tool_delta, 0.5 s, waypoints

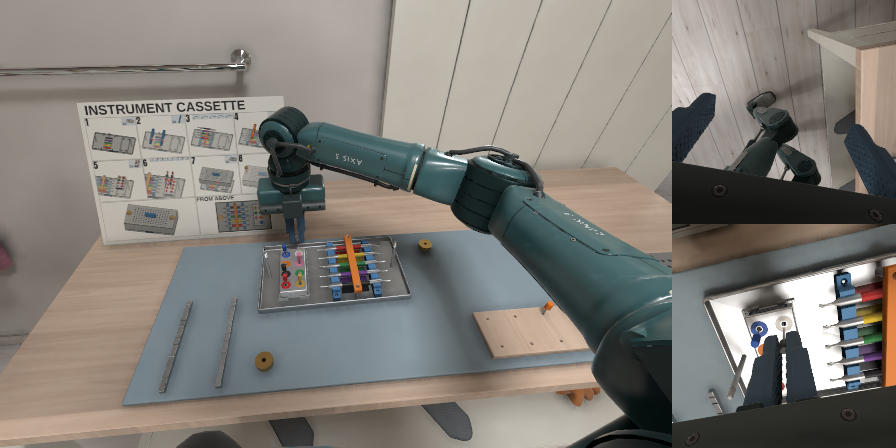R -76 406 444, 0 100 0, 99 0 12, 6. L -487 328 8, -1 100 0, 30 0 95, 110. Base. Camera 1310, 0 65 76, 100 0 0

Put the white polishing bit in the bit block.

R500500525500500500495 L500500500 B500500500
